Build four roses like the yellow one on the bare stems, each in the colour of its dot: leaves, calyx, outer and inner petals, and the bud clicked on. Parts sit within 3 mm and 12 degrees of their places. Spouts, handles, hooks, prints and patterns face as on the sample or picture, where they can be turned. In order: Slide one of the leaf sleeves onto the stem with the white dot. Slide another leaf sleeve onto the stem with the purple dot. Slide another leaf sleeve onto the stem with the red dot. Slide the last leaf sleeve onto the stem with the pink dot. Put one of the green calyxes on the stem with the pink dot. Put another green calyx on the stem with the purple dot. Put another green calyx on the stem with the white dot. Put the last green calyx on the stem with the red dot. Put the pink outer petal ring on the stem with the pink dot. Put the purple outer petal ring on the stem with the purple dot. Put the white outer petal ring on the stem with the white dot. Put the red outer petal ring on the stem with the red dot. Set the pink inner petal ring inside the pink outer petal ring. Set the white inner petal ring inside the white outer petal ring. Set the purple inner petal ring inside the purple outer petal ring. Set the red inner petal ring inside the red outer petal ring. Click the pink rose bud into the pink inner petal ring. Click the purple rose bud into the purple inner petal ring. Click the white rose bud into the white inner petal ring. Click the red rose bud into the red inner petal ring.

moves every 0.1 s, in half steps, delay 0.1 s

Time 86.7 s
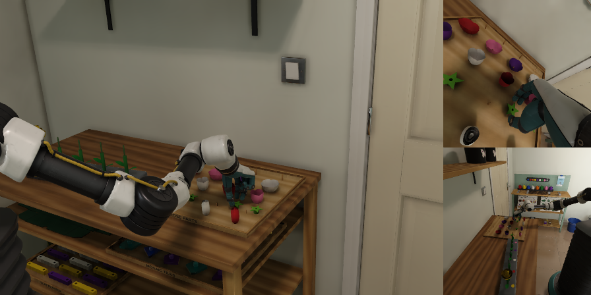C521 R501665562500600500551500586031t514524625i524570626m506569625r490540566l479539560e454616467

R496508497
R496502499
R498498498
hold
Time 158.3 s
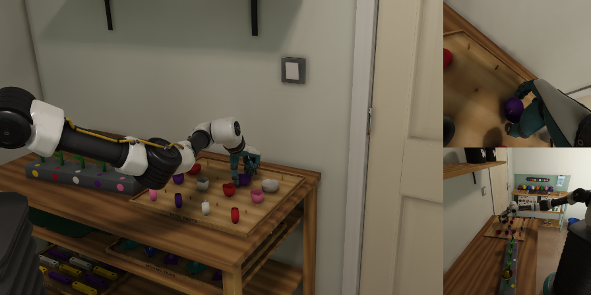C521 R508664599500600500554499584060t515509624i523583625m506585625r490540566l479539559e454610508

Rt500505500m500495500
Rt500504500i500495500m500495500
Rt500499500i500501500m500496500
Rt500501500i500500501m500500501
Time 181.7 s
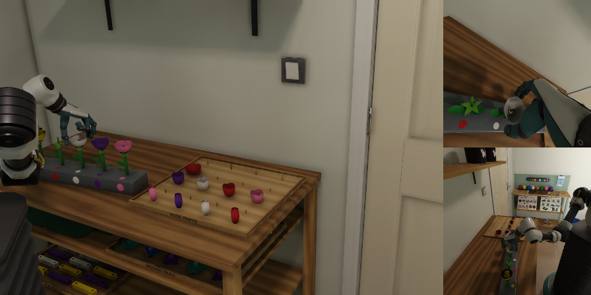C521 R372633625500600500570500572069t515505624i524588625m506588625r491541563l479539558e361620536

R498494498r500500502
R498480498
R500464498
R511450498
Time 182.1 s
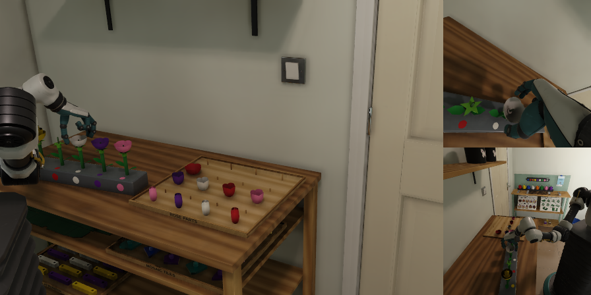C521 R372632625500600500570500572069t515505624i524588625m506589625r490541566l478539559e361620536

R525450496
R553462497500498500500
R580480497
R602494497500496500500
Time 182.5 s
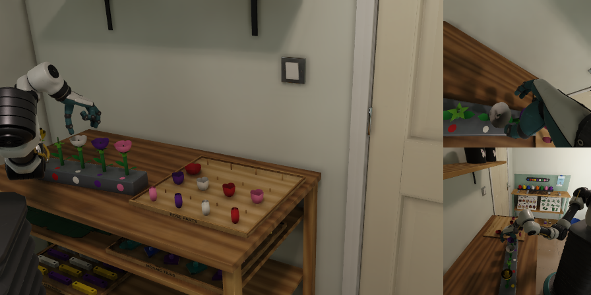C521 R382624625500600500569500572069t515505624i524588625m506589625r490541566l478539559e367618540

R614500497500494500500
R618500497500492498500
R616498497500492498500
R616500495500492500500
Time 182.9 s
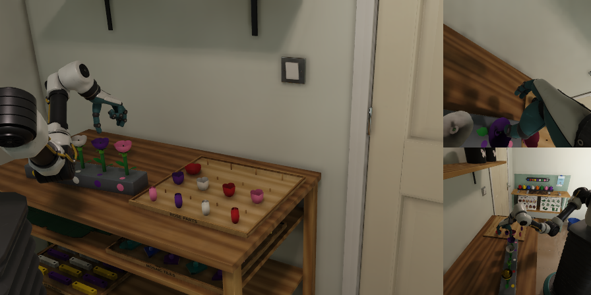C521 R406624625500600500565500576069t515505624i524588625m506589625r490541566l478539559e386622541

R616504495500492500500
R614522497500492500500
R608538496500492498500
R604550495500492500500
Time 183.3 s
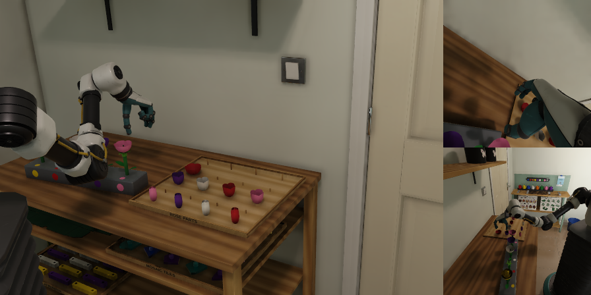C521 R429629625500600499561500579069t515505624i524588625m506589625r490541566l478539559e407622538

R602554497502492500500
R600554496502494500500
R600558496500494498500
R596554496500494498500
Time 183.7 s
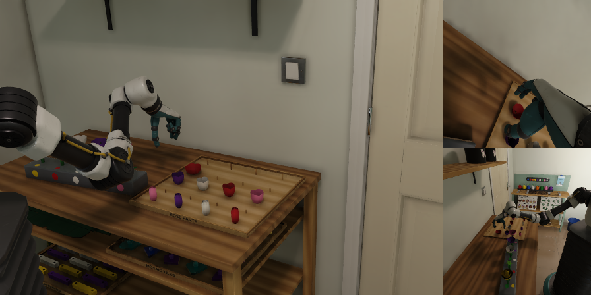C521 R448639625500600499557501582069t515505624i524588625m506589625r490541566l478539560e420622532

R590554497
R569552497502496500500
R545548497
R523536496
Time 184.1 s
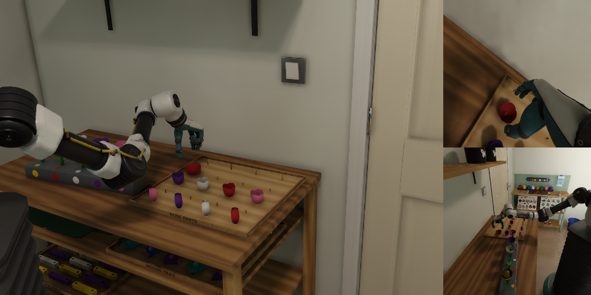C521 R464651625500600499554501584069t515505624i524588625m506589625r490541566l478539560e429620529

R507524497
R500510498
hold
hold
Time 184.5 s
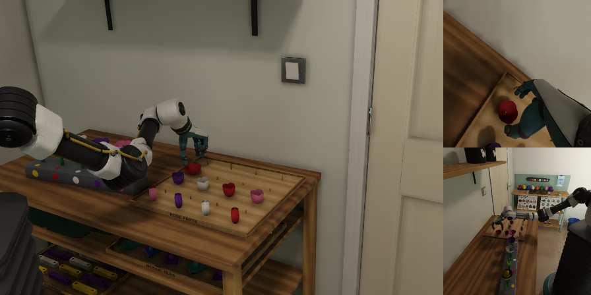C521 R467656625500600500554500584069t515505624i524588625m506589625r490541566l478539560e429620528

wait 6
R496508497
R494522499
R496532497
R498528498
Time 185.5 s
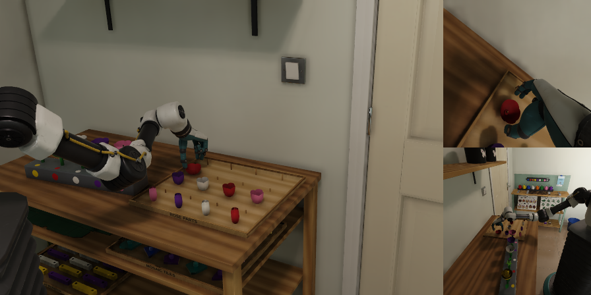C521 R466660625500600500554500584069t515505624i524588625m506589625r490541566l478539560e428621528

R498520498
R498510498
R498504498
hold
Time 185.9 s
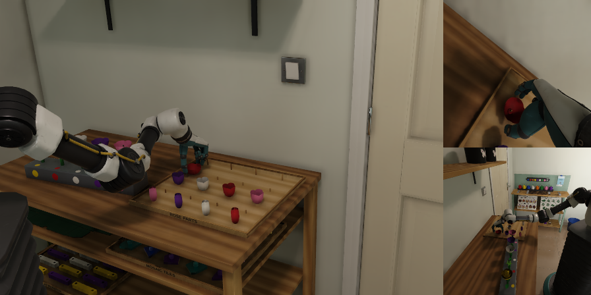C521 R466664625500600500554500584069t515505624i524588625m506589625r490541566l478539560e427622528

hold
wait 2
Rt500506500i500495500m500495500
hold
Rt500506500i500495500m500495500
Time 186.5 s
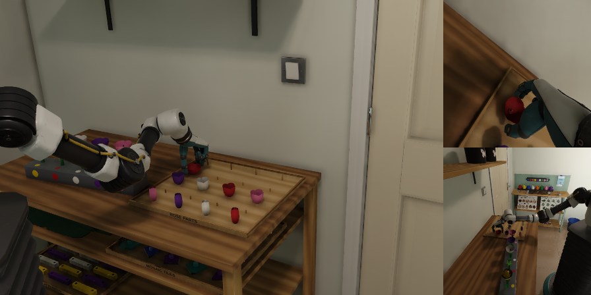C521 R466664625500600500554500584064t515507624i524586625m506586625r490541566l478539560e427622528

Rt500505500i500495500m500495500
Rt500505500i500495500m500495500
Rt500504500i500495500m500495500
Rt500504500i500495500m500495500
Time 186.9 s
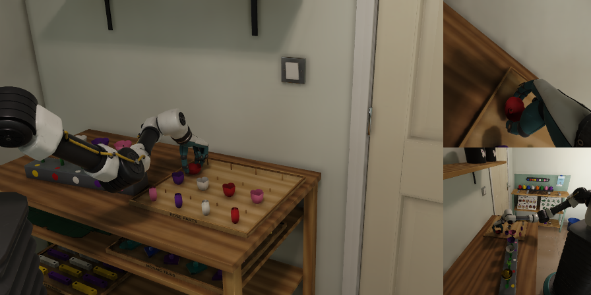C521 R466664625500600500554500584052t515513624i524580625m506580625r490541566l478539560e427622528

Rt500501500i500499500m500499500
Rt501505500i500499500m500499500r500500498l501500499
Rr500500497l501500497
R499492496t500506500i500498500m500498500
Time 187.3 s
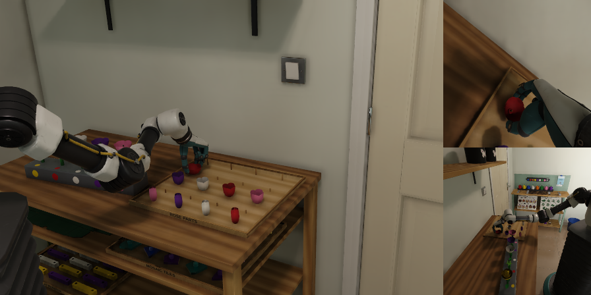C521 R466664625500600500554500584051t515513624i524579625m506579625r490541565l479539559e427622528

R498480498i500497500r500500497
R496466497m500497499r500500497l500501498
R492444499
R484432499
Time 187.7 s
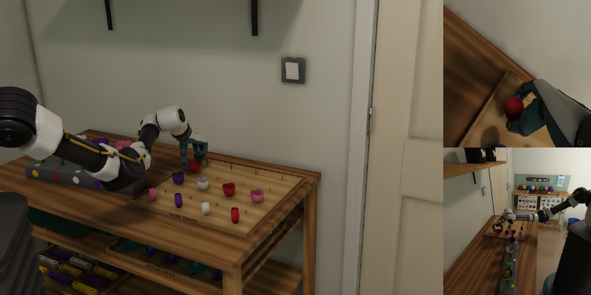C521 R466659625500600500554500584050t515514625i524579626m506579625r490540561l479540555e428621528

R461430504500498500500r500501499l500501499
R434440507500496500500
R411446512500496500500
R401448512500494500500
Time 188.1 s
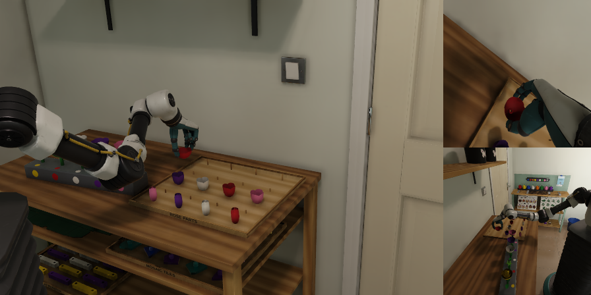C521 R457648626500600500553500585050t515514625i524578626m506579625r490541560l478541555e427621529

R398448514500494500500
R396450513500494500500
R396448515500492500500
R396450513500492500500
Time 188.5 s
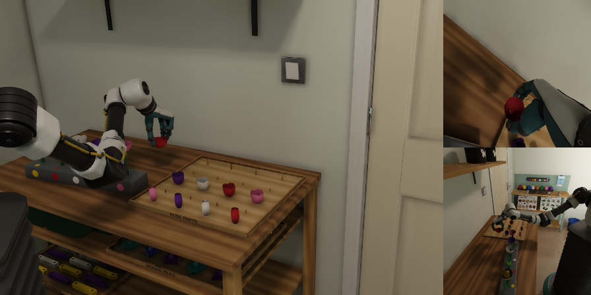C521 R436638629500600500550500587050t515514625i524578626m506579625r490541560l478541554e415623534

R396448513500492500500
R396450513498492500500
R396448515500492500500
R396452513500492500500
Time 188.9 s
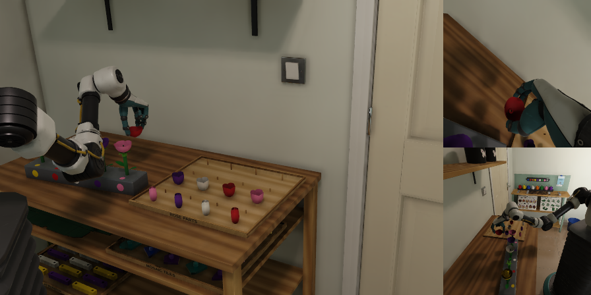C521 R416628633501600500544500590050t515514625i524578626m506579625r490541560l478541554e400621541

R394454513500492500500
R394462513500492500500
R388476514500494500500
R388488514500494500500
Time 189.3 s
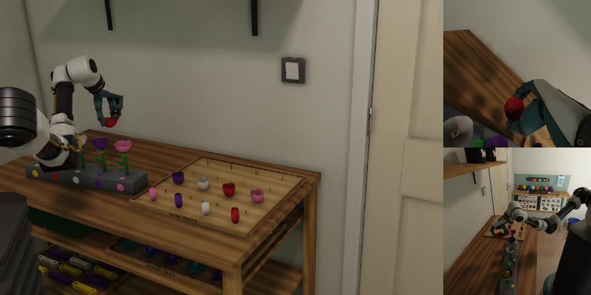C521 R392620636501600500539500592050t515514625i524578626m506579625r490541560l478541554e379614546

R394494515
R407496513500496500500
R432498509
R457498503
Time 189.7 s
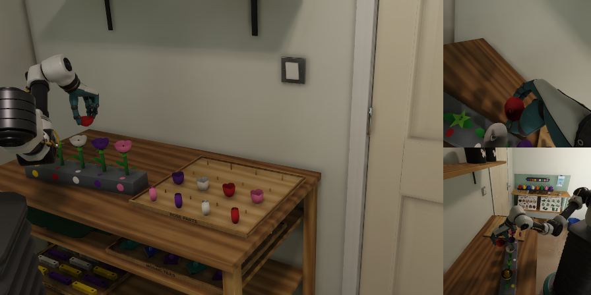C521 R374620639501600500537500593050t515514625i524578626m506579625r490541560l478541554e369611546

R480496501
R492496499502498502500
hold
R501498496500500500500
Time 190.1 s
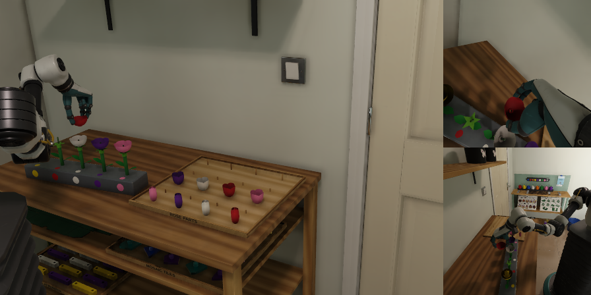C521 R371620640500600500536500593050t515514625i524578626m506579625r490541560l478541554e366609546

hold
hold
B499503497
B495513487
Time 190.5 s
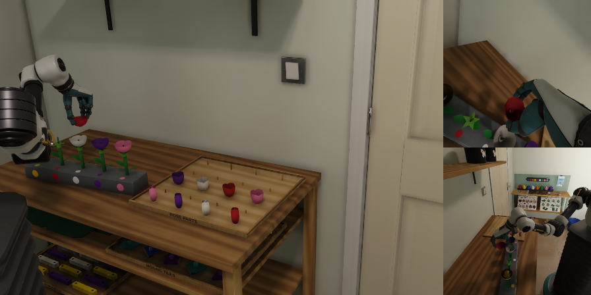C521 R371620639500600500536500593050t515514625i524578626m506579625r490541560l478541554e366609546

B490525475
B487533468
B488531470
B491522479
